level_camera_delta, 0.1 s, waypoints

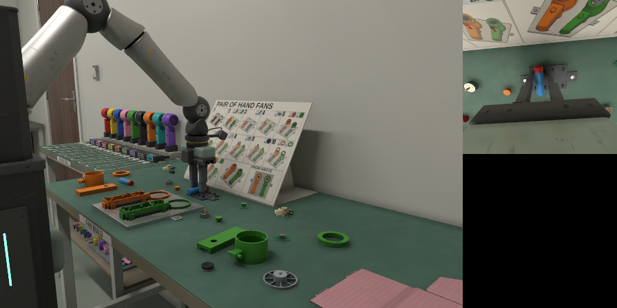R -98 281 1029, 0 100 0, 65 0 -76, 32. Base. Camera 304, 0 18 98, 100 1 0

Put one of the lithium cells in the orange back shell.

R500499500499501500468 B499500500
